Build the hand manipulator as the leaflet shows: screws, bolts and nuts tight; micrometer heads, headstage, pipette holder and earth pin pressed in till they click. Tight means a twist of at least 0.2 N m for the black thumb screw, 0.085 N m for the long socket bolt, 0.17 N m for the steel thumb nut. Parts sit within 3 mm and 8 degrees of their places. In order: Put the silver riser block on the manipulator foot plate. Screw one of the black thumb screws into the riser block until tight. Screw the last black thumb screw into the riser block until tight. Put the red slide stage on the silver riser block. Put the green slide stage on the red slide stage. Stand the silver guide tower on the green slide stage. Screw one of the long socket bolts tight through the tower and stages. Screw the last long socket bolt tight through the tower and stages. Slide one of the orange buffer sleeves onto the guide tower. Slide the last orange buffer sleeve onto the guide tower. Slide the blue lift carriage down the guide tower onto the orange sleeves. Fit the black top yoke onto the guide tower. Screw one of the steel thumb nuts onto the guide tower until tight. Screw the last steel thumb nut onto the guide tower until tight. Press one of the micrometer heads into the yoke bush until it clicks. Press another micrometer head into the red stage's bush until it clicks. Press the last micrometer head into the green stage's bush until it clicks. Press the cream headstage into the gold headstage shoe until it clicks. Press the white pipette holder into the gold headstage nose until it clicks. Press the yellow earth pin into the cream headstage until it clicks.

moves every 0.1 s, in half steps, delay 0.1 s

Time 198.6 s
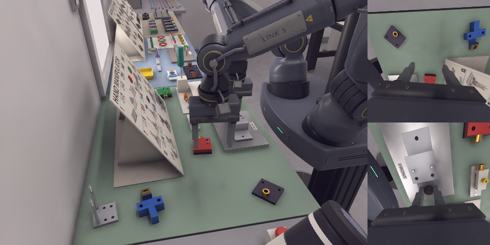C534 R538626452500600500400500506023e529537524 L513604385500600500400500499072e583511373

R502498501500596500500e515476492
R502498501500606500500
R502498501500606500500
R502498501500606500500
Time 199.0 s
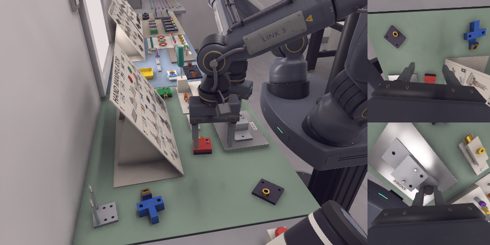C534 R538626452500600500424500565023e533531521 L513604385500600500400500499072e583511373

R502498501500606500500
R502498501500608500500
R502498501500608500500e519476487
R502498501500608500500
